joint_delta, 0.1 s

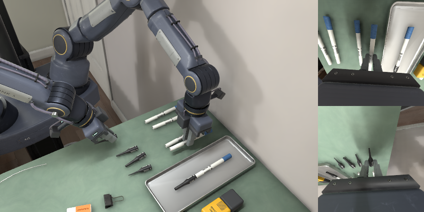R joints -26 42 12 106 -13 24 -33, 410 116 47, 11 46 -88, -97 23 -1, 14. L joints 15 43 12 71 -24 68 -96, 567 291 39, -2 -10 -99, 98 -17 0, 11. Torso joints 501. Camera 947 -128 728, -56 45 -70, 64 77 -1

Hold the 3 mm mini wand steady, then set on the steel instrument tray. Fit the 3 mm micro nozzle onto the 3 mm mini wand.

R546517541420515552455486 L481475506486507544508489
